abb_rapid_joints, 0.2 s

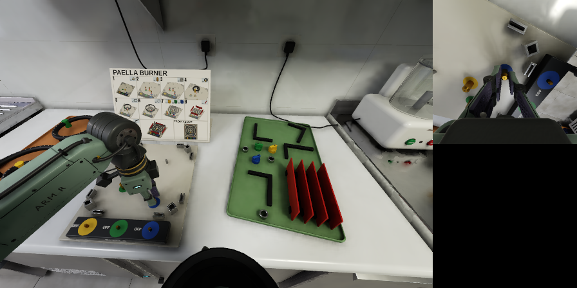R joints -110 98 71 135 -110 -98 40, 467 210 48, 0 0 -100, -92 -39 0, 14. Torso joints 614. Base. Head 3 43. Camera 239 5 487, 73 4 -68, 5 -100 0
MoveAbsJ [-109.8,98.4,70.6,134.6,-109.7,-97.7,39.7], vmax, fine, tool0;
g_MoveTo 13.8;
Set_torso [614.2];
Set_base [0.0,0.0,0.0];
Set_head [3.0,43.0];

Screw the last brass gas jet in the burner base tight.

MoveAbsJ [-109.6,98.1,70.2,134.9,-109.7,-98.1,66.1], vmax, fine, tool0;
g_MoveTo 0.0;
Set_base [0.0,-0.1,0.0];
Set_head [3.1,42.9];
